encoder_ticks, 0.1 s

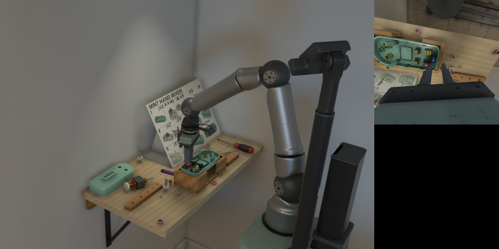R joints 28 16 29 115 -10 51 -8, 474 -19 137, 1 0 -100, -25 97 0, 24. Torso joints 528. Base. Camera -376 1331 1080, 48 -75 -44, -83 -55 4
2364,2228,2379,3356,1935,2631,1957,24,528,0,0,2048

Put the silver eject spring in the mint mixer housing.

2327,2264,2404,3389,1895,2573,2049,24,530,0,0,2048
